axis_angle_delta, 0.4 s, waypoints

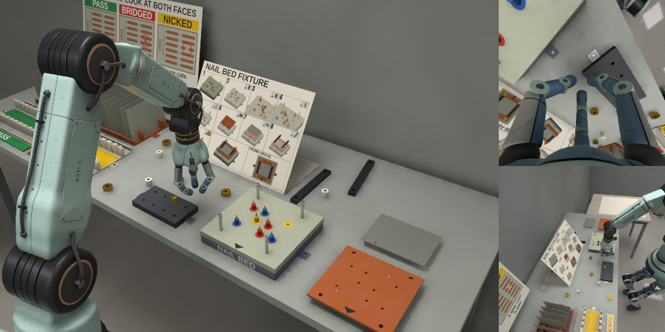R 429 -35 91, 0 -2 -100, -5 100 -2, 20, tips 0 -18 147, 16 9 146, -16 9 147. Base. Camera -463 -574 853, 76 32 -56, 37 -93 -4

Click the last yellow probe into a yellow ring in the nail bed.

position: 0.8 7.2 -1.6; rotation: 1.00 0.08 -0.02 0.2; gripper: 2.0; thumb: 0.0 0.0 0.0; index: -0.1 -0.1 0.0; middle: 0.0 0.0 0.0
